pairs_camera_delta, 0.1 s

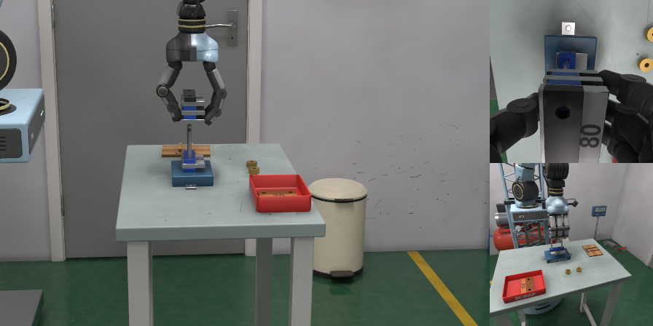R -115 -113 1797, -1 96 27, 100 -2 9, 44, tips 0 -35 176, 30 32 178, 0 33 178, -30 33 178. Camera 533, 1 -96 -27

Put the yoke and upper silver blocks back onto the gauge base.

position x=-1 y=+2 z=+0 rotation rx=+0.0 ry=+0.0 rz=+0.0 grip=-15 thumb thumb_x=+0 thumb_y=+24 thumb_z=-7 index index_x=+0 index_y=-13 index_z=-3 middle middle_x=+0 middle_y=-13 middle_z=-3 ring ring_x=+0 ring_y=-14 ring_z=-3
